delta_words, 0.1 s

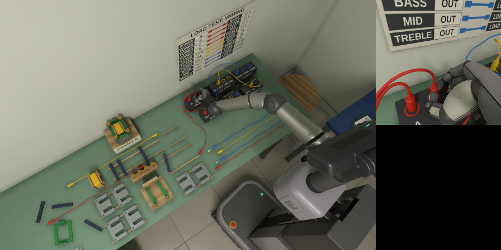R 51 1256 718, -67 71 23, 32 -1 95, 2, tips 16 28 90, 16 47 92, 6 38 52, -8 37 46. Base. Camera 1329, 1 92 40, 100 -1 0

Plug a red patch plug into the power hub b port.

R left 1 down 4 near 2 tipaway 0 close 2t500515492i503486491m500500500r500500500
